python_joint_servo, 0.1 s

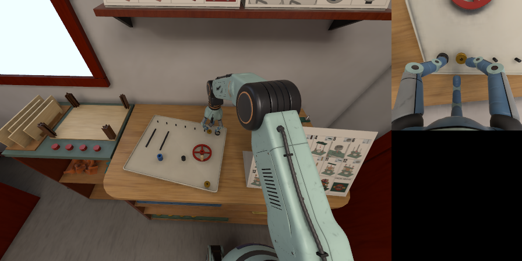R joints -14 51 68 -2 54 -35, 606 155 56, 1 0 -100, 64 76 0, 43, tips 0 -31 147, 24 14 147, -25 14 147. Torso joints 304. Base. Camera 47 215 701, 63 3 -77, 5 -100 0
arm.servo_j([-0.248, 0.894, 1.194, -0.034, 0.951, -0.604])
arm.gripper.move(0.043)
arm.move_thumb(0.000, -0.031, 0.147)
arm.move_index(0.024, 0.014, 0.147)
arm.move_middle(-0.025, 0.014, 0.147)
torso.move(0.304)
base.move(0.000, 0.000, 0.000)

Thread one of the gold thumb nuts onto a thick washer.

arm.servo_j([-0.260, 0.915, 1.177, -0.036, 0.947, -0.582])
arm.gripper.move(0.041)
arm.move_thumb(0.000, -0.028, 0.147)
arm.move_index(0.024, 0.015, 0.147)
arm.move_middle(-0.024, 0.014, 0.147)
